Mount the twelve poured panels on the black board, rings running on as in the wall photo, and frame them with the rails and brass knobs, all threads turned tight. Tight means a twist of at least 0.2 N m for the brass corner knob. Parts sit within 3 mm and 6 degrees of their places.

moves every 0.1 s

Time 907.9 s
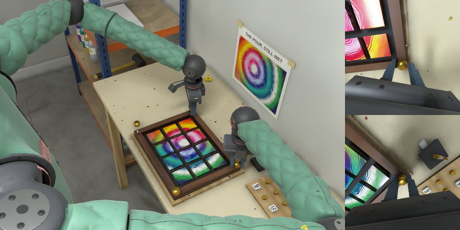C544 R554750442500600500600500490023e572658322 L518749511500600500486500599035e402656548

R500498499500529500500e498508504 L500498498500474500500
R500499499500547500500 L500499499500458500500
R500499499500554500500 L499499499500452501500e506509497
R500499499500557499500e497513501 L499499499500450501500
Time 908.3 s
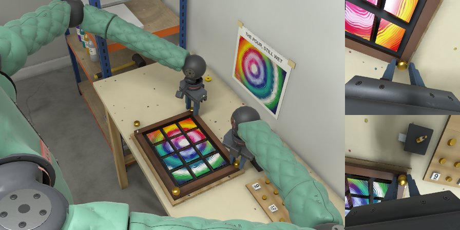C544 R554750442500600500572500430025e571662321 L518749511500600500431500573035e402659548

R499499499500556499500 L500497499501451500500
R499499499500556500500 L500498499501450500500
R499499499500556500500 L499499498500450500500e504509497
R499499499500556499500 L500498498500451500500
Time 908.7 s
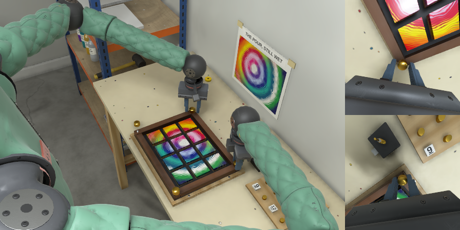C544 R554750442500600500497500400025e570667320 L518749511500600500400500507035e401661547

R499499499500556500500e495516502 L499498499500451500500
R500499499500554500500 L499499499500451500500
R500499499500539500500 L500499499500450500500
R499499499500518500500 L500499498500451500500e505511496
